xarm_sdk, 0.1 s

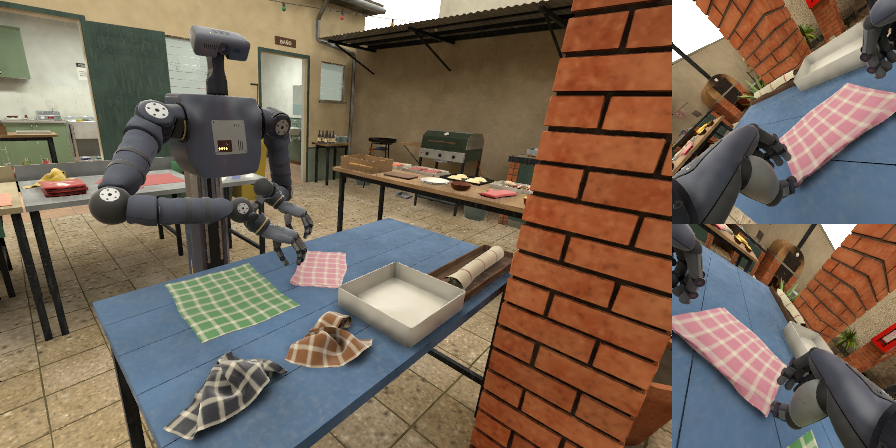R 467 -6 77, 15 18 -97, 62 75 24, 23, tips 15 28 125, 21 66 125, 4 66 125, -12 66 122, -27 68 109. L 317 155 76, 19 13 -97, -80 -55 -23, 23, tips 15 -28 124, 21 -66 126, 4 -66 125, -13 -66 122, -27 -68 110. Base. Camera 1220 -620 529, -65 69 -32, 72 69 4
right.set_servo_cartesian([467.5, -6.1, 77.2, 166.4, 0.2, 140.4])
right.set_gripper_position(205)
right.move_thumb(14.8, 27.7, 124.8)
right.move_index(20.8, 65.8, 125.3)
right.move_middle(3.9, 66.0, 124.9)
right.move_ring(-12.5, 66.2, 121.6)
right.move_little(-27.4, 68.3, 109.0)
left.set_servo_cartesian([316.8, 155.2, 76.2, -166.9, -0.1, -55.5])
left.set_gripper_position(202)
left.move_thumb(14.9, -28.2, 124.1)
left.move_index(21.1, -65.8, 125.6)
left.move_middle(3.9, -66.3, 125.3)
left.move_ring(-12.6, -66.3, 121.7)
left.move_little(-27.3, -68.1, 109.5)
base.move(0.0, 0.0, 0.0)

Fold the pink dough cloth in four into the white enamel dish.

right.set_servo_cartesian([473.0, -0.3, 98.1, 170.0, 0.2, 140.4])
right.set_gripper_position(208)
right.move_thumb(14.8, 27.5, 124.9)
right.move_middle(3.9, 66.4, 125.0)
right.move_ring(-12.6, 65.8, 121.7)
right.move_little(-27.3, 68.4, 109.0)
left.set_servo_cartesian([323.5, 161.4, 97.8, -170.2, -0.4, -55.5])
left.set_gripper_position(201)
left.move_thumb(14.6, -27.6, 124.2)
left.move_index(21.1, -65.7, 125.7)
left.move_middle(4.0, -67.0, 125.7)
left.move_ring(-12.7, -66.4, 121.7)
left.move_little(-27.9, -67.6, 109.4)
base.move(0.2, 0.0, 0.0)
